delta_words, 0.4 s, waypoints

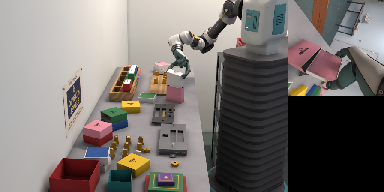R 169 574 1954, -51 53 -67, 84 14 -53, 80, tips 15 1 124, 24 96 126, 6 96 125, -10 43 56, -22 42 51. Base. Camera 738, 0 34 94, 100 0 0

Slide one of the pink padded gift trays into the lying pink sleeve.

R right 4 down 2 away 2 tipnear 6 tipleft 4 close 15t502514501i499493501m500493500r500500500l501499501 B500500500
